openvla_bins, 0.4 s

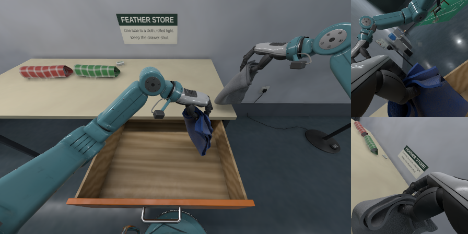R 293 -198 486, -21 38 90, -52 -82 22, 5, tips 21 36 124, 29 55 124, 5 56 124. L 97 1 435, 32 60 73, -94 27 20, 2, tips 20 -39 124, 16 -57 125, 4 -53 123. Base. Head 0 49. Camera 1268, 0 -66 -75

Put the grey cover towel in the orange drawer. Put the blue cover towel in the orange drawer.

128 128 128 128 128 128 0 128 130 128 128 128 128 128 127 128 139 150 152 128 136 141 0 128 128 128 128 128 128 128 128 128 128 128 128 128 128
